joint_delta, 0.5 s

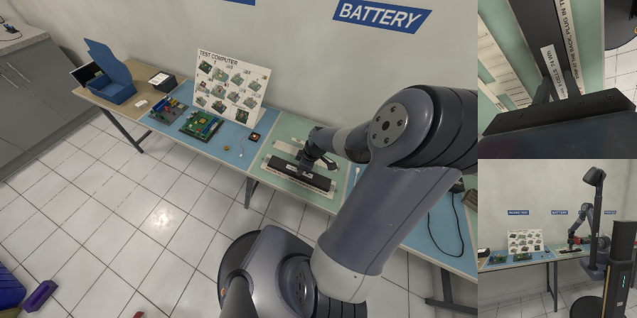R joints -25 38 99 0 44 107, 431 173 843, 0 0 -100, -99 -14 0, 30. Torso joints 469. Base. Head 36 58. Camera -6 194 1480, 43 31 -85, 59 -81 0

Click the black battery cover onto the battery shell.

R500499502500499500500 T498 B500500500
